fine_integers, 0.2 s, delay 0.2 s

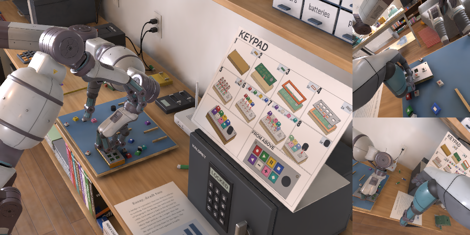R 497 -545 340, 0 0 -100, 100 0 0, 119, tips 21 -14 152, 30 130 154, 6 130 155. L 530 -367 49, -2 1 -100, 97 24 -1, 0, tips 24 -49 132, 28 -68 134, 9 -56 79. Camera 243 -1535 1018, 34 75 -57, 92 -40 1
49687,-54520,34030,22207,22209,9,11900,2126,-1355,15192,2996,12956,15362,572,13024,15452,53005,-36657,4906,-19222,-24608,42,0,2416,-4898,13187,2850,-6793,13402,905,-5552,7874

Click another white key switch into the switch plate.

49813,-54554,33983,22211,22214,7,11900,2125,-1353,15192,2996,12954,15362,572,13023,15453,53052,-36520,5286,-19242,-24597,20,0,2411,-4801,13210,2750,-6793,13402,902,-5572,7939
